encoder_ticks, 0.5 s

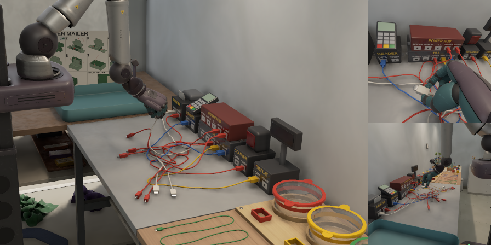R joints -11 49 -12 132 -5 -44 51, 470 25 126, 21 37 -91, 86 -51 -1, 6, tips 16 32 124, 16 60 126, 7 45 63, -11 42 56, -22 42 51. Torso joints 811. Base. Camera -230 -1652 799, 41 84 -36, 91 -42 4
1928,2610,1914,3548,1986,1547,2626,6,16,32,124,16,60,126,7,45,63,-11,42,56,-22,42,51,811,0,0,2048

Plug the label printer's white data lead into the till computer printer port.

1790,2685,1876,3442,2381,1656,2634,0,17,41,122,17,50,122,7,45,63,-11,42,56,-22,42,51,811,0,0,2048
